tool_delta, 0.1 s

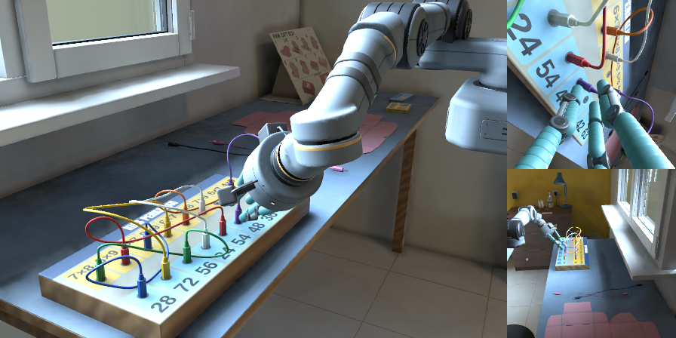R -16 347 755, -34 63 70, -89 -46 -3, 24. Camera 430, 0 35 94, 100 0 0

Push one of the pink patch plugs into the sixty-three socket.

R486508464506508500500
